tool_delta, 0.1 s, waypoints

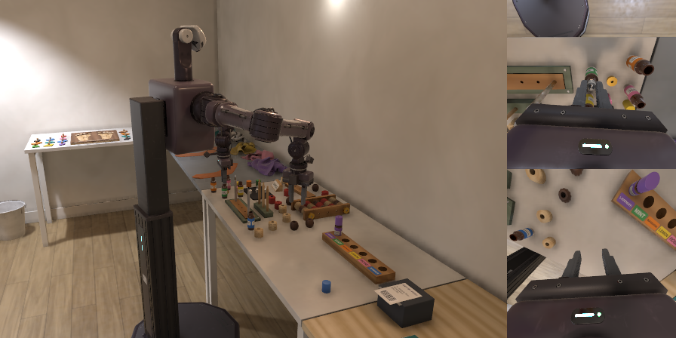R 170 620 1570, 0 100 0, 85 0 -53, 40. L -150 713 2085, 0 100 0, -27 0 96, 17. Base. Camera 809, 0 30 95, 100 0 0

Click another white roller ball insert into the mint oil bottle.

R500500499500500500500 L500500501500500500515 B500500500
